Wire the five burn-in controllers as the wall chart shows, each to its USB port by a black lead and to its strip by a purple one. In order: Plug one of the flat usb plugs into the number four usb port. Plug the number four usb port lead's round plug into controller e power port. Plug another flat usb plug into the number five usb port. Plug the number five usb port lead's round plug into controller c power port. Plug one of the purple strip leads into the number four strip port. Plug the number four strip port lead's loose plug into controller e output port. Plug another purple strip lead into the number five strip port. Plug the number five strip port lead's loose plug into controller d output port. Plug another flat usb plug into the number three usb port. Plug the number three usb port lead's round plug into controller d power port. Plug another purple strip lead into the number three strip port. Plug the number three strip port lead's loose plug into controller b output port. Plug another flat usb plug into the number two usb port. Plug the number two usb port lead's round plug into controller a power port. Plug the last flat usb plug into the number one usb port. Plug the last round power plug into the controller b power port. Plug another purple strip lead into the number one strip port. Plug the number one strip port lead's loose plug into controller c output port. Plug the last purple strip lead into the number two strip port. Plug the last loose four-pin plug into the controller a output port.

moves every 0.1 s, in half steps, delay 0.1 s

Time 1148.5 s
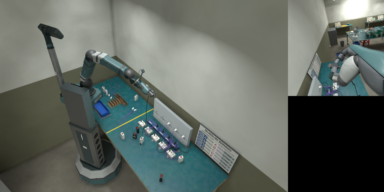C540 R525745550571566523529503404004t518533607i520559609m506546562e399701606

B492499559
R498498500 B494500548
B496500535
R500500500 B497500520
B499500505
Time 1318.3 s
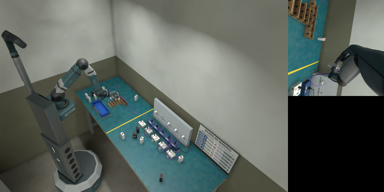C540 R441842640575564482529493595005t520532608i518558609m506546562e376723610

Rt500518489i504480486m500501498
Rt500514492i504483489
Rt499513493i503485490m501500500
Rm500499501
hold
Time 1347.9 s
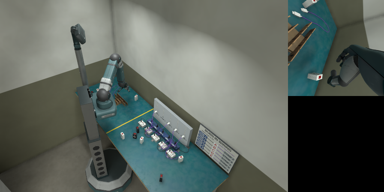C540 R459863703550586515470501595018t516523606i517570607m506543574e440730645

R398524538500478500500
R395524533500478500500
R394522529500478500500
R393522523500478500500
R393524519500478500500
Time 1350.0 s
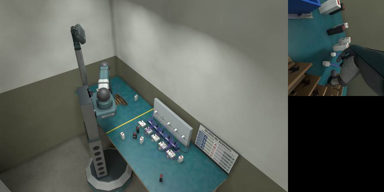C540 R408897716539586532437500577018t516523606i517570607m506543574e410764663

R505516519492514511500
R506520525489518514500
R505524521492516513500
R504524515494512509500
R501522506
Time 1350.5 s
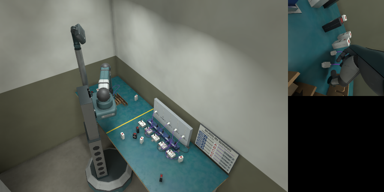C540 R409903720534591522446500584018t516523606i517570607m506543574e412769664

R500518500
R495512491
R492506487500498500500
R491506480i500500501
R491504478498498500500t501500500
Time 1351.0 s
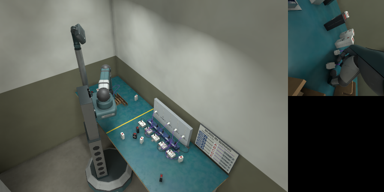C540 R409906720533592521447499585018t516524606i517570607m506543574e411771664

R493504481
R494506485
hold
Ri500499501
hold
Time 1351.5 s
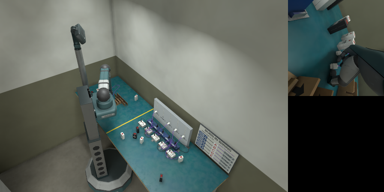C540 R407906717532592521447499585018t517524606i517570607m506543574e410770664

hold
Rt500505500i500495501
hold
hold
Ri501495500
R503506494i501495500
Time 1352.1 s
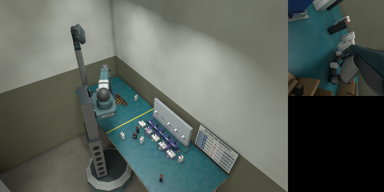C540 R407906717532592521447499585012t517528606i517567608m506543574e410770664

Rt500497500
Rt500496500i500495500
Ri500496501
Ri500496501
Ri500496501
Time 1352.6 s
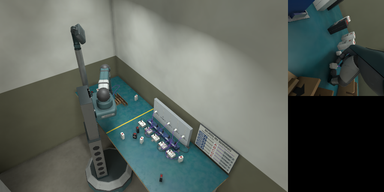C540 R407906716533592521447500584013t517525606i518562607m506543574e410770664

Ri500496501
Ri500496501
Ri500496501
Ri500495500
Rt500501500i500499500
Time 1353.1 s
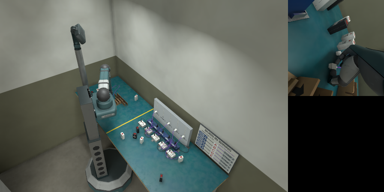C540 R407905717533592521447500584011t517525606i518558608m506543574e410770664

Rt500504499i500499499m500501499
Rt501506498i501497498m500500497
hold
Rt501504499i501495499m500500497
Rm500500497
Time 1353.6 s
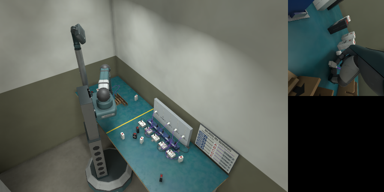C540 R407906716533592521447500585006t518529606i519557606m506543571e410770664

Rt500503499i501494499m500500497
Rm500500497
Rm500500497
hold
Rm500500497
hold
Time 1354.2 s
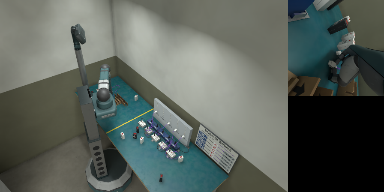C540 R407906716533592521447500585005t518530606i519557607m506543565e410770664

R500502498
R500496498t499502498m500501498
R500488498
R500478498m500501499
R502474498t499499499i500496498
R502472500t499499500m500500502
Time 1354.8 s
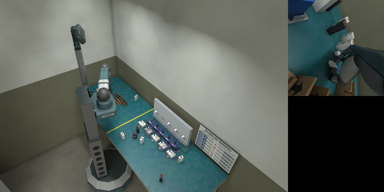C540 R407903716533592521446500584006t518530606i519557608m506544563e410767664

R500478500m500500503
R500488500
Rm500500502
hold
hold
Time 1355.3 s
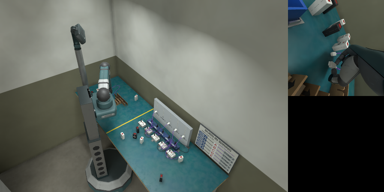C540 R407899716533592521446500584007t517528607i519557608m506544566e410763663

R492502497500498500500
R485506491500496500500
R478510486500494500500
R473512481500494500500
R469514479500492500500
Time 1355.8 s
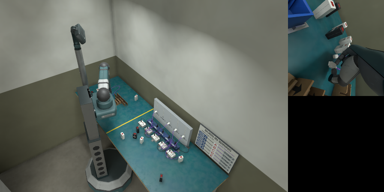C540 R403901714532592522443500582007t517528607i519557608m506544566e407764663

R471514481
R480516487500496500500
R489516492
R496514497
R498512498
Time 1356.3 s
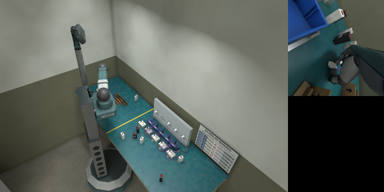C540 R399905711531592523441500580007t517528607i519557608m506544566e404768663

hold
hold
hold
Rt500501499i500498499
Ri500499500
Rt500499500i500501500
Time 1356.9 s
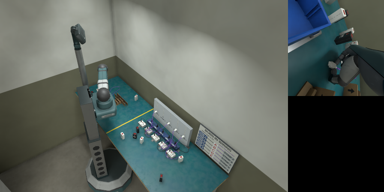C540 R398905711531592523441500580007t517528606i519557607m506544566e404768663

Rt500496501i500503500
Rt499494502i499505500
Rt499493500i498512500m500500502
Rt499494499i498512500m500499505
Rt500495499i499507500m500500506
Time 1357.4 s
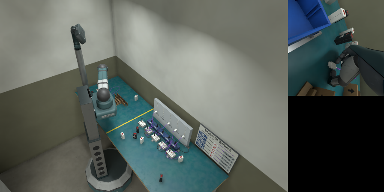C540 R398906711531592523441500580020t516521607i517567607m506544568e404768663

Rt501501499m500500505
Rt501505500m500500503
Rm500500502
hold
Rt500502500i500499501m500500501
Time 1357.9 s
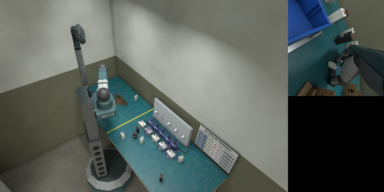C540 R398906711531592523441500580018t517524606i517570607m506544574e404768663

R500494500
R500488500
R500480500
R500476500
R500484500i500500499
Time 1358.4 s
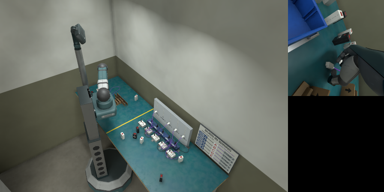C540 R398902711531592523441500580016t517526606i517569608m506544574e404765663

hold
R500500498500500500500
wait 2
R500500498502496498500
R499502496505492495500
R497504491508488491500
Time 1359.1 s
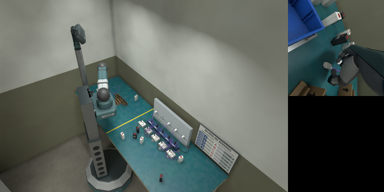C540 R398901710532592524439500579016t517526606i517569607m506544574e404765663

R498506489510484487500
R498508489510484487500
R497512491510488491500
R499516494505494495500
R500518498
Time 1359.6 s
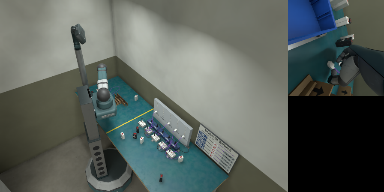C540 R398903708536586535430500572016t517526606i517569607m506544574e403769663

R500514500
R500510500
Ri500500501
hold
hold
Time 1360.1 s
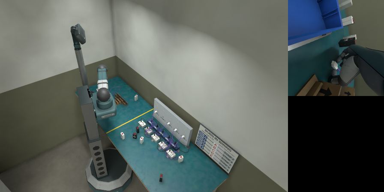C540 R398905709536586536430500572015t517526606i517568607m506544574e403771663

Rt501505500i500496501
hold
hold
Ri500495500
Rt500501500
Rt500497500i501495500
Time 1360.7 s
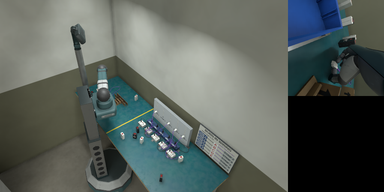C540 R397905709536586536430500571009t517530606i518565607m506544574e403771663

Ri501496501
Ri500496501
Ri500496501
Ri500496500
Ri501495500
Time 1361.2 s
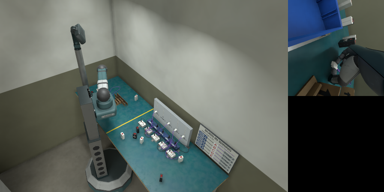C540 R397905709536586536430500571010t517528606i518560607m506544574e403770663

hold
Rt500501500i500499500
Rt500504499i500499499m500500498
Rt500506498i500497498m500500497
Ri501496498m500500497
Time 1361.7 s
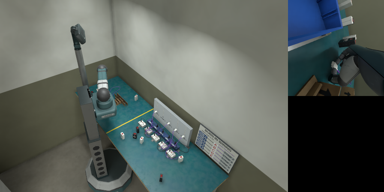C540 R398905709536586536430500571006t517530605i518559607m506544573e403771663

Ri501495499m500500497
Rt500503499m500500497
Rm500500497
Rt500502499i501494498m500500497
hold
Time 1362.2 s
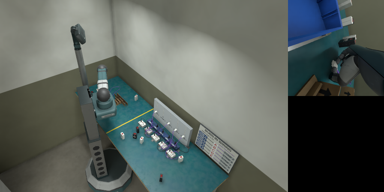C540 R398905709536586536430500571005t518532606i518559607m506544567e403770663

Rm500500497
hold
Rm500500497
R500502498
R500496498
R502488498t499502499m500501499
R502478498t499501499m500501499
